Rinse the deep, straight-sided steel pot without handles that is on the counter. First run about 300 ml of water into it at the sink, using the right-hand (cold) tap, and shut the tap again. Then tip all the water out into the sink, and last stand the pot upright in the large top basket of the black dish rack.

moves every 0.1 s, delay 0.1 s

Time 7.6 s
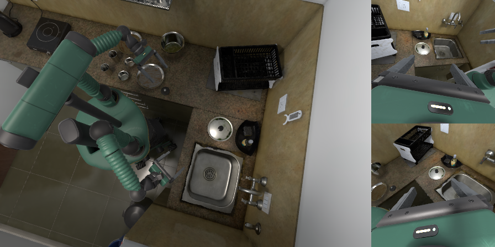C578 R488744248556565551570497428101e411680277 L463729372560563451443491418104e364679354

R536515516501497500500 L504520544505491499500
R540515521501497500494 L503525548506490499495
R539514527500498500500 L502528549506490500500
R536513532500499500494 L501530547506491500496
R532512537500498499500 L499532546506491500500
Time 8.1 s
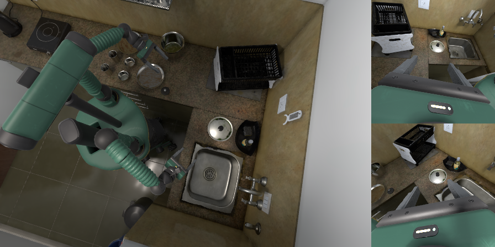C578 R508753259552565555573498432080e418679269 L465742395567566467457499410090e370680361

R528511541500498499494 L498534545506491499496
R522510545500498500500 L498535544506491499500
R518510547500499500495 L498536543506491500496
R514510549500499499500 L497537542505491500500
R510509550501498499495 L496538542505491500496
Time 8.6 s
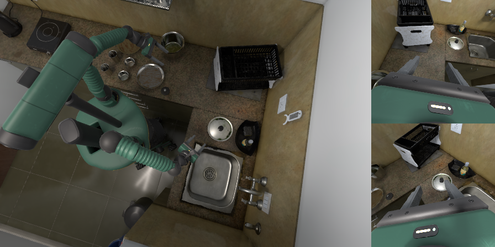C578 R522760282550565557576499435069e422680267 L465761419572568485471509405082e379682371

R506509551501498500500 L495538541505492499500
R503509551500499500495 L495539539505492499496
R500509552500499500500 L495540538505492500500
R496509552501498500495 L494540538505492500496
R494508551 L494539537505492499500
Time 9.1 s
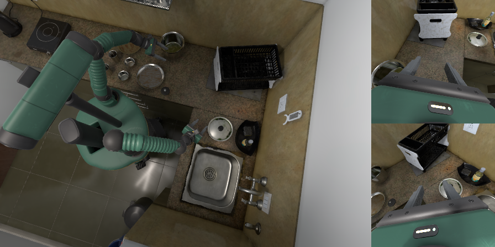C578 R524765310548565559578500438054e426680269 L463783441573568501485517403070e388689386

R492508551500498499495 L494539536505492499497
R489508551 L494540536505492500500
R487508550501498500497 L494541535505493500496
R488507545e515503499 L493541534505493499500
R489506538501499500500e516503498 L493540533505493499500
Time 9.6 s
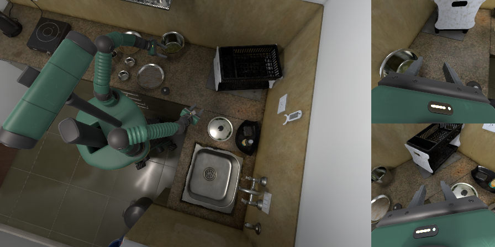C578 R520771337546565561580500440046e431681270 L460806460572568516498525403063e394703402

R492503526500499500500 L494536529504493499500
R494501515 L494531525504494499497
R497499506 L496522518503496500500
L498512511502497500500
L499503504
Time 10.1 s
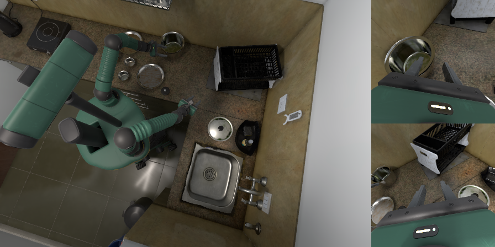C578 R517773348545565561581500441046e435682270 L458823474570566526507530405060e397715412

hold
hold
hold
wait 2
L500497498
R499498497 L500496497
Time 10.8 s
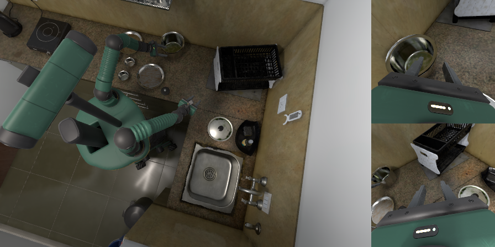C578 R517773348545565562581500441046e435682270 L457824475570566527508531405060e397715412

hold
R500498497
hold
hold
L504502500
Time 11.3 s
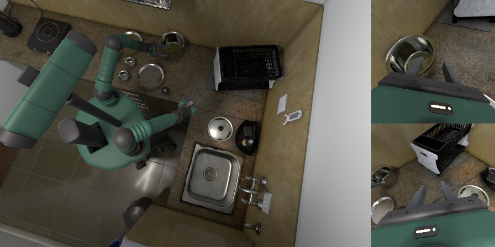C578 R517772348545565562581500441046e434682270 L457824475570566527508531405060e397715412

L510507502501500500495
L517515505
L524521507500500500490
L527524508
L527524508501500499493
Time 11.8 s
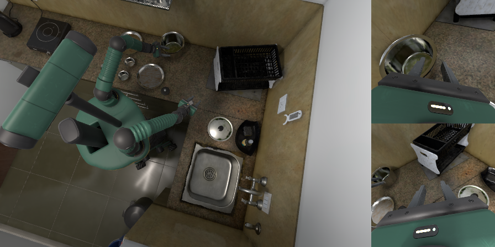C578 R517772347545565562581500441046e434682270 L466832477570566527508531405050e402725416

L523520507
L518515506501499500497
L512509503
L507504501
L503500500
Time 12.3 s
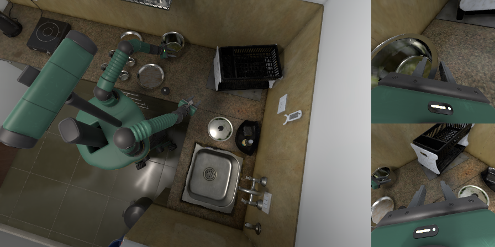C578 R517772348545565562581500441046e434682270 L476841481570565528508532406040e406735418

hold
hold
L499498499500500500460
hold
hold
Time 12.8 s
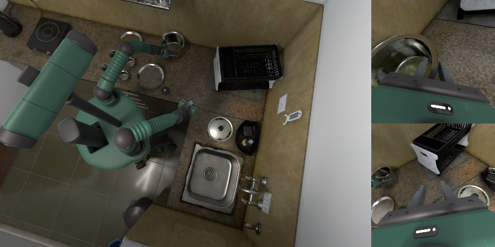C578 R517772348545565562581500441046e434682270 L477841481570565528508532406019e406736418

hold
hold
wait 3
L499495498
L499489498
L500477497500500499500
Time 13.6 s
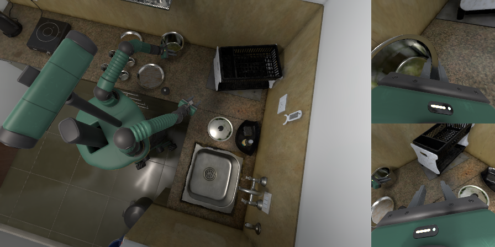C578 R517772348545565562581500441046e434682270 L476841481570566528508531405015e406735418

L500467495e499477491
L499460487502502500500e500470486
L500457478502503500500
L502457469502504500500
L503459461502504500500
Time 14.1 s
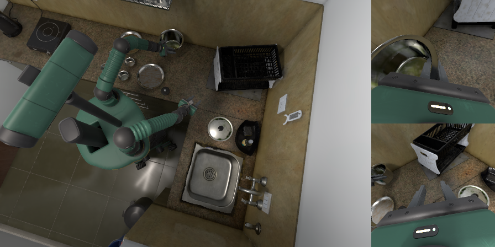C578 R517772348545565562581500441046e434682270 L476823473571566525506530405015e404718410

L504461456502505500500
L504463454502506499500
L503467452501505499500
L503471450501505500500
L504477447502506500500
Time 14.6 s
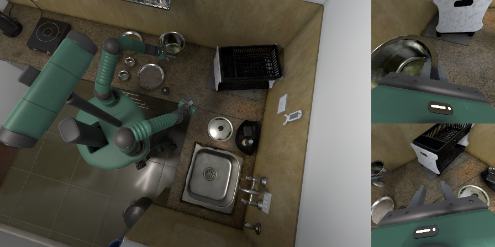C578 R517772348545565562581500441046e434682270 L478806449573566520500530405015e399700395

L505481444502507500500
L504483443501507500500
L504484443501506500500
L503484444502506499500
L503484443502506499500
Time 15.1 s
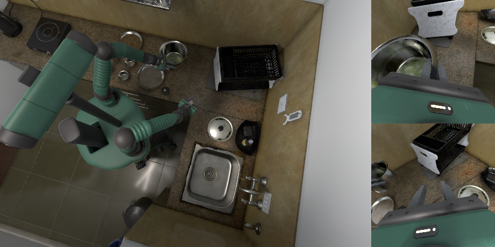C578 R518773348545565562581500441046e434682270 L480799423574566514491530405015e396691383

L503484443501506500500
L504485444501507500500
L503486449502506499500
L502487456502505499500
L501490468501504499500
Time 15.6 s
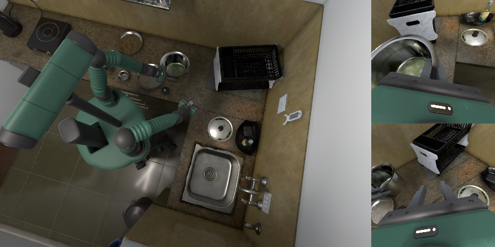C578 R518773347545565562581500441046e434682270 L482792392575565507482531407015e389684367

L500493481
L500495492
L499496498502501500500
hold
hold
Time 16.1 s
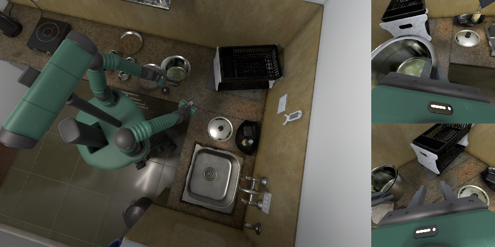C578 R518773347545565562581500441046e434682270 L482791387576565504479530407015e388683366

hold
L499496500503500499500
B501499498
B503499491
B506498480
B508497470
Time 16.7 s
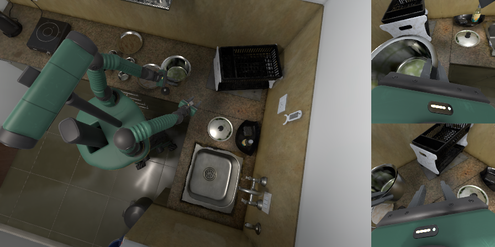C578 R519772345546565561580500439046e434682269 L485791385576565504478532408015e392683365

L500497499 B511496461
B514495452
B516494444
L500497499502500500500 B518493437
B520492431
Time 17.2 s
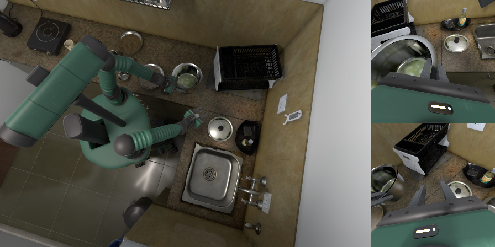C578 R532772320556565551568500426046e435682259 L505791366575565490461531413015e411683362

B521492427
B522492424
B522491422
B522491422
B522491423
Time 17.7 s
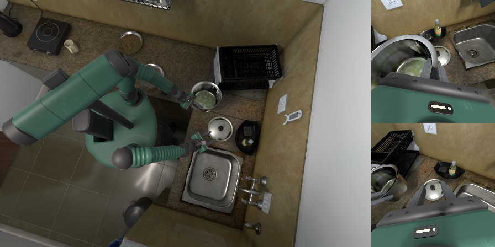C578 R543773276569565533544500410046e432682245 L531792327569565469438531428015e440683351

B521492425
B520492429
B519493434
B517494441
B515495448
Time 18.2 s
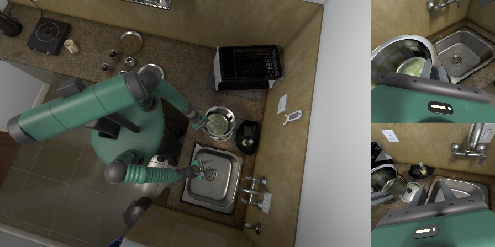C578 R541773233575565513518500402046e426682234 L543791285558565451421532448015e461683334

B512495456
B510496466
B507498476
B504499485
L499496504
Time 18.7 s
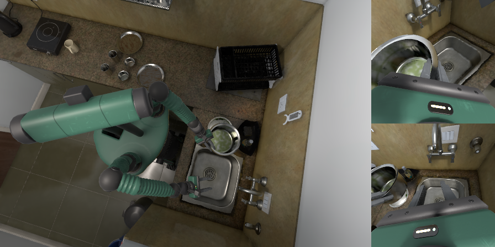C578 R535773211576565503504500400046e422682230 L545791263551565444414532459015e469683324

hold
hold
hold
hold
hold
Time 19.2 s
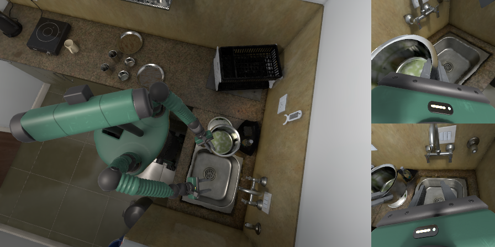C578 R535772212576565503503500400046e423682230 L544791264551565444414532459015e469683324

hold
hold
R503500499500500499500 L498501497501501499500
R508503495500501498500 L498506491500502499500
R517508490500502496500 L500514482499504500500
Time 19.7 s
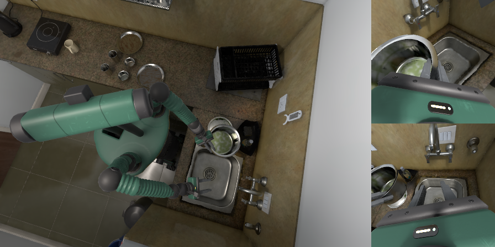C578 R535773211577564502503500400046e423682228 L544792263550565443414531460015e470684324

R525512486500502494500 L501522474500505501500
R533516480500502492500 L501528467499506501500
R538518477499503491500 L501532463499507501500
R540518476499504491500 L500533463499508502500
R540517476499504491500 L500533463499508502500
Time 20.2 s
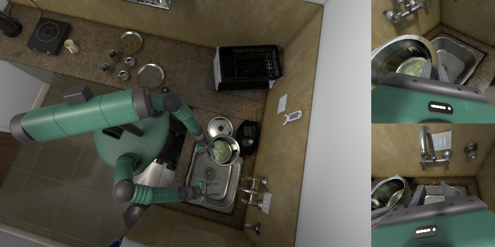C578 R553782202584554499499500400046e442692215 L545808245540565436408526470015e489696311

R539517477499504490500 L500533463498508502500
R539517477499504490500 L500532462498507502500
R539518477499504490500 L500530461498506503500
R539517478499504490500 L501528460497505504500
R537515480499504491500 L502525458496504506500
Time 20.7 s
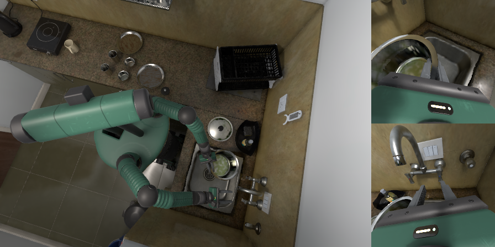C578 R575793189591540493493500400046e461711207 L546827224524565428403516482015e505717302

R535513484499503493500 L503522457496503508500
R531511489500502495500e520538492 L504518461496501508500
R528508494500501496497e516534495 L504513467496500506500
R522504496e513528498 L502507477497500504500
R517502498e511523500 L502502486498500502500
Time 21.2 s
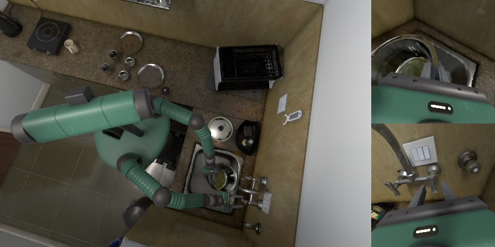C578 R593801181594531490490500401043e471729204 L547840203510562422401499486015e514739301

R511500500e508516501 L501499494
R507499502e505512501
Re503508500
hold
L499496502499500499500
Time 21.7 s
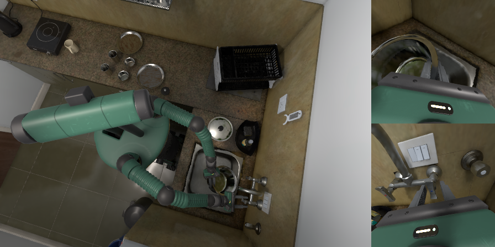C578 R598802181595531490489500401043e473733205 L548840200509561421401497486015e514741299

R499497501500501500460 L499497502
R499498501500501500460
R499498502499500500462
R498498500
hold
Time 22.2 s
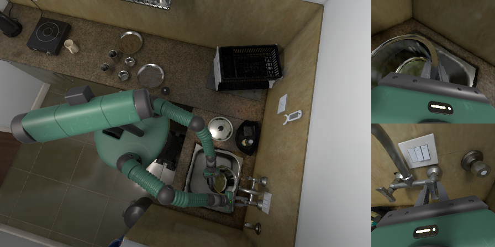C578 R598802181594531489488500401024e473733205 L548840200509560421401496486015e514741300

hold
hold
hold
L500497503
hold
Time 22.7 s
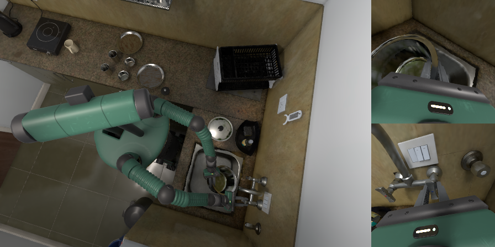C578 R598802181594531489488500401024e473733206 L548840200509560421401496486015e514741300

hold
hold
R498498500503499499500
R498498501507499498500
R498498501512499496500
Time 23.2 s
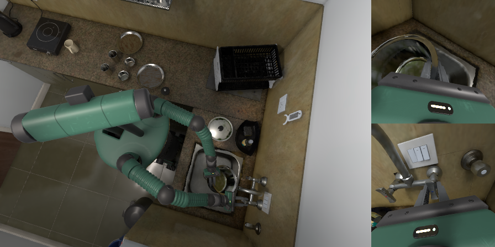C578 R598802181595530490488505401024e473734204 L548840201509560421401496486015e515741300

R498498501516499495500
R498498501517499495500
R498498501517499495500
R498498501517499495500 L499497501
R498498501517499495500
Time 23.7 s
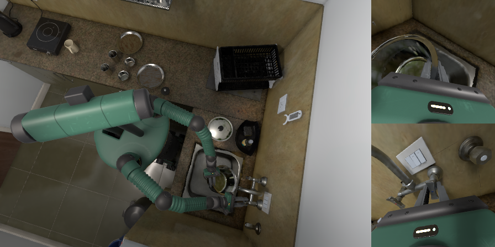C578 R598802181597525498489532406024e469739197 L548840200509560421401496486015e515741300

R498498501517499494500
R498498501517499494500
R498498501517499494500
R498498501517500494500
R498498501517500494500
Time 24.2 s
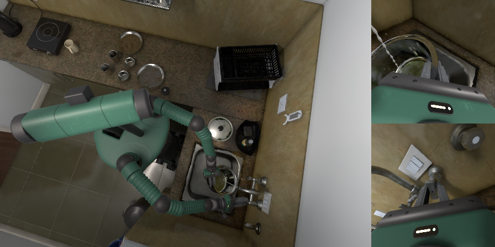C578 R599801182599515504494563423024e466748190 L548840200509561421401496486015e515741300

R498498502517499494500
R498498502517499494500
R498498502516500494500
R498498501513500495500
R498498501510499496500
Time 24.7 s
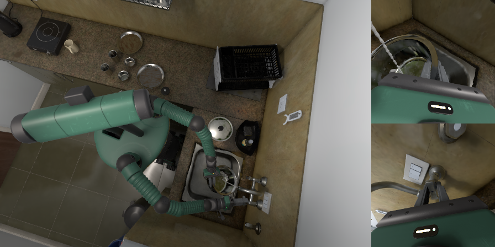C578 R599801182600505507500583444024e465755188 L548840200509561421401496486015e515741300

hold
hold
hold
hold
hold
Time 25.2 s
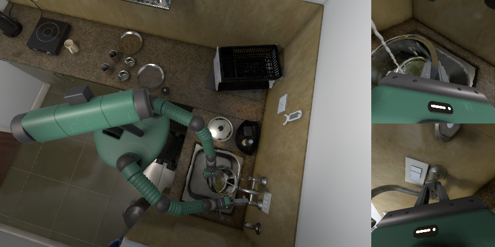C578 R599801182600504508501586448024e465757188 L548840200509560421401496486015e515741300

hold
hold
L500497501500500498500
hold
hold
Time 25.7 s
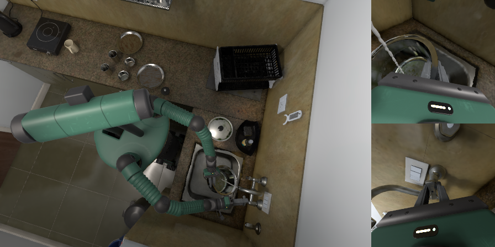C578 R599801182600503508501586448024e465757188 L548840200509560421401497486015e515741300

hold
hold
hold
hold
hold
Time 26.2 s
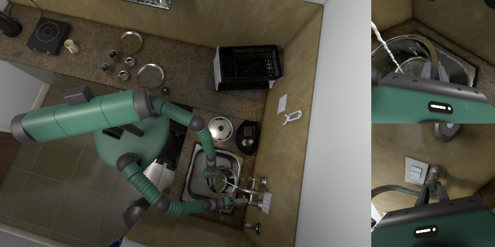C578 R599801182600503508501586448024e465757188 L548840200509560421401496486015e515741300

hold
hold
hold
hold
hold
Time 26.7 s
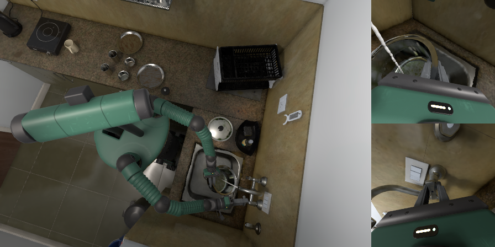C578 R599801182600503508501586448024e465757188 L548840200509560421401496486015e515741300

hold
hold
hold
hold
hold
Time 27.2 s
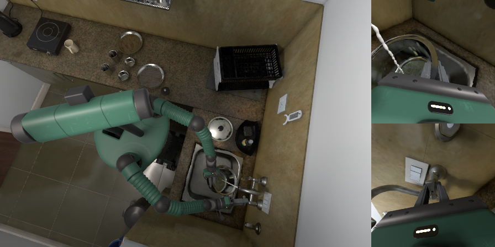C578 R599801182600503508501586448024e465757188 L548841200509560421401496486015e515741300

hold
hold
hold
hold
hold
